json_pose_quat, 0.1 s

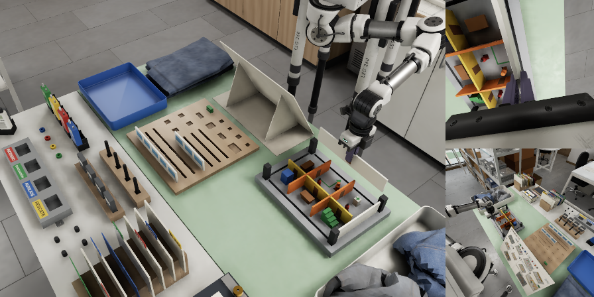R 542 318 139, 0 0 -100, -96 27 0, 5. Base. Camera 1533 595 1138, -54 -44 -71, -64 77 0
{"arm": {"position": [0.542, 0.318, 0.139], "rotation": [0.000, -0.605, 0.796, -0.003], "gripper": 0.005}, "base": [0.000, 0.000, 0.000]}

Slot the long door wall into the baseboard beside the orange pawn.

{"arm": {"position": [0.541, 0.317, 0.137], "rotation": [0.001, -0.605, 0.796, -0.002], "gripper": 0.000}}
